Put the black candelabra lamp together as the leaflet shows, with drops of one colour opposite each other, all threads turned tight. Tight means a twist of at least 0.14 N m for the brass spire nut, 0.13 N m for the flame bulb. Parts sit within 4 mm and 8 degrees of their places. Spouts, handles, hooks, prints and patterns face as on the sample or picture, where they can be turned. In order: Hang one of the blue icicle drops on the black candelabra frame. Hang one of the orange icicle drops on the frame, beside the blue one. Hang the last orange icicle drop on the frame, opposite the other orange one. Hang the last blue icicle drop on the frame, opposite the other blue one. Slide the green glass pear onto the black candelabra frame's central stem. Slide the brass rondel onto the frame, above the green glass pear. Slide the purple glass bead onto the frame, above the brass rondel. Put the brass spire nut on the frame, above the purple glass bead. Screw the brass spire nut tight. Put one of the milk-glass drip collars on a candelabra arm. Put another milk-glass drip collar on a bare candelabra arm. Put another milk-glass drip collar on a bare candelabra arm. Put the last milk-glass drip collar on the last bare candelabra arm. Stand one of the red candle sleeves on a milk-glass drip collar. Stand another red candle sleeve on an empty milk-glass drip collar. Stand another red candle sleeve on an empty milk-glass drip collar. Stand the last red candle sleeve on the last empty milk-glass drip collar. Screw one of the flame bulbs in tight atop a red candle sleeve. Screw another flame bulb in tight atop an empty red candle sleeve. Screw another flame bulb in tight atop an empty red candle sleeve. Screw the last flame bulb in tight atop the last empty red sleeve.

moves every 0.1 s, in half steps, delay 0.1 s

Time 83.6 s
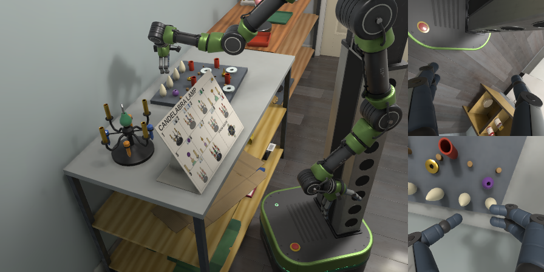C538 R443722664500600499490499400044t500469630i512529631m488530631e524670624 L621799503538592507590461517126t500575645i512426647m488426647e637688507

R580530587502548499500
R582530583500548500500
R585530581500548500500
R579528573500544500500
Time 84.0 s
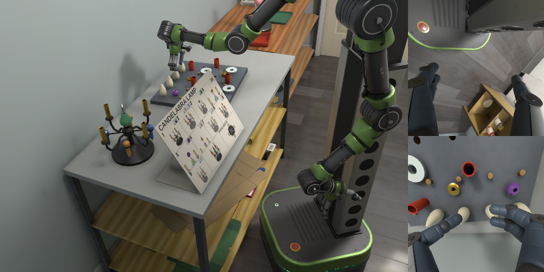C538 R456727679500600500463500407044t500469630i512530631m488530631e529672630 L621799503538592507590461517126t500575645i512426647m488426647e637688507

R565522561502538499500
R547516542502526499500
hold
R512502509500506500500
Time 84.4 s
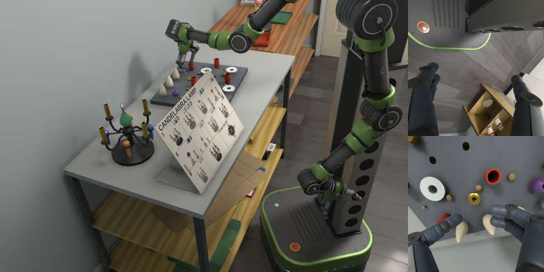C538 R465731688500600500446500416044t500469630i512529631m488530631e533674635 L621799503538592507590461517126t500575645i512426647m488426647e637688507

hold
hold
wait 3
R502496496
hold
